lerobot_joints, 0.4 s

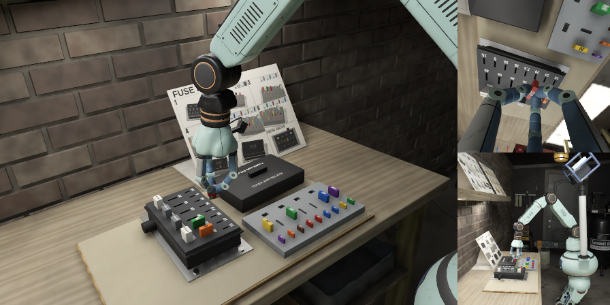R joints -29 31 101 2 39 -144, 448 269 138, 4 9 -99, -99 15 -2, 3, tips 0 -12 145, 5 7 143, -5 7 143. Torso joints 306. Base. Camera -175 546 555, 80 -41 -44, -48 -87 -6
{"j1.pos": -28.9, "j2.pos": 31.0, "j3.pos": 101.0, "j4.pos": 1.6, "j5.pos": 38.6, "j6.pos": -143.9, "grip.pos": 2, "thumb_x.pos": 0.0, "thumb_y.pos": -12.1, "thumb_z.pos": 145.2, "index_x.pos": 5.0, "index_y.pos": 6.6, "index_z.pos": 143.2, "middle_x.pos": -5.0, "middle_y.pos": 6.8, "middle_z.pos": 142.7, "t1.pos": 305.6, "forward.pos": 0.0, "left.pos": 0.0, "turn_left.pos": 0.0}

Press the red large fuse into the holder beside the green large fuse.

{"j1.pos": -32.5, "j2.pos": 36.8, "j3.pos": 92.1, "j4.pos": 2.0, "j5.pos": 41.8, "j6.pos": -152.5, "grip.pos": 19, "thumb_x.pos": 0.0, "thumb_y.pos": 14.8, "thumb_z.pos": 127.2, "index_x.pos": -21.7, "index_y.pos": -12.6, "index_z.pos": 117.3, "middle_x.pos": 20.6, "middle_y.pos": -11.4, "middle_z.pos": 118.8, "t1.pos": 305.6, "forward.pos": 0.0, "left.pos": -0.1, "turn_left.pos": 0.0}
